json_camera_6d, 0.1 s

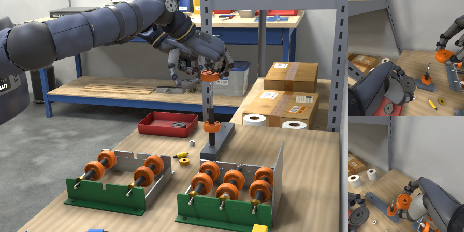R 95 -112 1130, 9 73 68, 99 0 -13, 41, tips 14 15 124, 24 70 125, 7 72 125, -10 43 56, -22 42 51. L 41 -101 1265, 16 98 -12, -96 13 -23, 28, tips 15 -17 124, 15 -74 125, 7 -45 63, -10 -42 56, -22 -41 51. Base. Camera 523, -4 -94 -33
{"right": {"position": [0.095, -0.112, 1.130], "rotation": [0.091, -0.688, 0.720, 0.992, -0.003, -0.128], "gripper": 0.041, "thumb": [0.014, 0.015, 0.124], "index": [0.024, 0.070, 0.125], "middle": [0.007, 0.072, 0.125], "ring": [-0.010, 0.043, 0.056], "little": [-0.022, 0.042, 0.051]}, "left": {"position": [0.041, -0.101, 1.265], "rotation": [0.213, -0.154, -0.965, -0.964, 0.130, -0.233], "gripper": 0.028, "thumb": [0.015, -0.017, 0.124], "index": [0.015, -0.074, 0.125], "middle": [0.007, -0.045, 0.063], "ring": [-0.010, -0.042, 0.056], "little": [-0.022, -0.041, 0.051]}, "base": [0.000, 0.000, 0.000]}

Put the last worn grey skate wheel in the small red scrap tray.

{"right": {"position": [0.096, -0.112, 1.129], "rotation": [0.091, -0.691, 0.718, 0.991, -0.004, -0.130], "gripper": 0.026, "thumb": [0.015, 0.024, 0.123], "index": [0.023, 0.064, 0.124], "middle": [0.007, 0.068, 0.124], "ring": [-0.010, 0.043, 0.056], "little": [-0.022, 0.042, 0.051]}, "left": {"position": [0.011, -0.078, 1.316], "rotation": [0.308, -0.168, -0.936, -0.928, 0.164, -0.335], "gripper": 0.012, "thumb": [0.016, -0.028, 0.122], "index": [0.016, -0.063, 0.123], "middle": [0.007, -0.044, 0.063], "ring": [-0.010, -0.043, 0.056], "little": [-0.021, -0.041, 0.051]}, "base": [0.000, 0.000, 0.000]}
